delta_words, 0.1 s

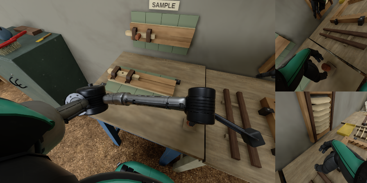R 533 325 344, -3 77 64, 100 0 6, 48, tips 15 15 125, 24 78 125, 6 78 125, -10 40 66, -21 39 59. L 202 387 187, -1 100 1, -69 0 -72, 43, tips 15 -18 124, 24 -76 125, 7 -76 125, -10 -41 65, -21 -39 60. Base. Head 22 44. Camera 467, -3 77 64, 100 4 0

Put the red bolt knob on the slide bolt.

R right 0 open 1i500500500m500500500r500500499l501500500 L down 14 tipaway 0 close 4t500498500i500502500m500502500r500500500l500500500 B500500500
